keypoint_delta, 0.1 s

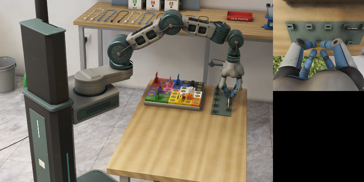R 438 876 1818, 0 100 0, 85 0 53, 21, tips 0 -20 158, 20 0 158, 0 20 157, -20 0 158. Base. Camera 1740, 0 43 90, 100 -1 0

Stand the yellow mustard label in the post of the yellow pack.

R500513500509500505492500495t500506500i495500500m500495500r506500500 B500500500
